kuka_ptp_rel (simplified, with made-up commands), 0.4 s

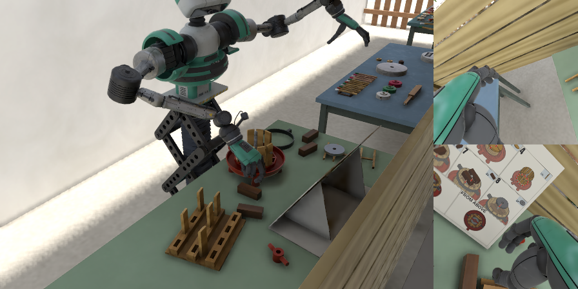R joints 104 73 -122 114 48 -43 62, 493 -300 937, 2 1 -100, 100 0 2, 31, tips 15 24 124, 23 70 126, 7 69 125, -10 40 66, -22 39 59. L joints 56 76 -23 101 65 -91 33, 485 457 1193, -1 0 -100, -94 -34 1, 96, tips 15 32 111, 21 -125 111, 4 -125 113, -12 -126 108, -30 -122 88. Torso joints 325. Base. Camera 1064 -1177 1695, -54 66 -52, 78 62 -3

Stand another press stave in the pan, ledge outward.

R: PTP_REL {A1 -1.11, A2 14.00, A3 -0.07, A4 -3.93, A5 17.75, A6 10.68, A7 -35.17}
L: PTP_REL {A1 -0.03, A2 0.09, A3 0.05, A4 0.11, A5 0.07, A6 -0.01, A7 0.06}
